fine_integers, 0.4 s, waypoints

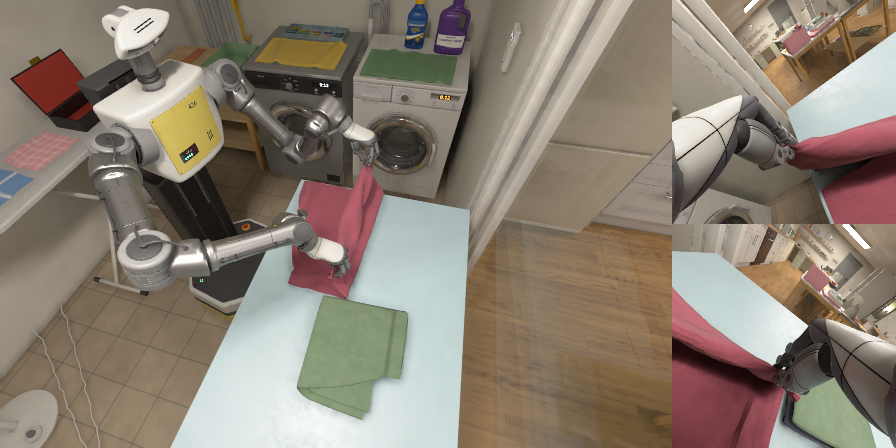R 707 -113 96, 10 2 -99, 97 22 11, 0, tips 17 39 135, 26 55 136, 5 57 137, -12 52 132. L 636 270 193, 19 4 -98, -96 -18 -19, 0, tips 17 -41 134, 25 -55 136, 4 -53 135, -11 -51 132. Base. Camera 963 -554 986, -30 53 -80, 89 45 -4
70727,-11303,9605,19229,23970,1299,16,1663,3935,13488,2598,5486,13585,502,5656,13680,-1169,5163,13191,63642,26984,19327,-22960,19076,-1853,0,1697,-4121,13450,2467,-5492,13583,390,-5338,13512,-1150,-5131,13151,0,0,0

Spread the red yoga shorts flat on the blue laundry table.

70839,-11244,9493,19265,24026,1204,0,2140,7816,11530,1943,3361,12517,538,4222,12935,-1166,5128,13177,63799,27023,19226,-22981,19095,-1824,0,2129,-7852,11532,1983,-3322,12554,519,-4342,12959,-1151,-5129,13153,-5690,-1096,-1
